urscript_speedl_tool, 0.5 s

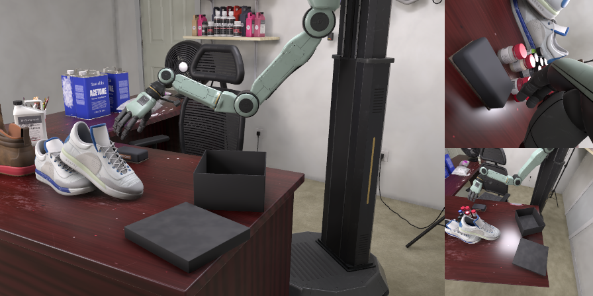R -369 424 1667, -44 87 23, -46 0 -89, 91, tips 20 1 149, 27 111 150, 5 111 150, -16 112 145. Camera 513, 0 28 96, 100 0 0

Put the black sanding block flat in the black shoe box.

speedl(in_tool([0.065, 0.008, 0.088, 0.01, -0.01, 0.03]), a=5)
rq_move(58)
set_thumb([0.000, 0.002, 0.000])
set_index([0.000, -0.005, 0.000])
set_middle([0.000, -0.002, 0.000])
set_ring([0.000, 0.000, 0.000])
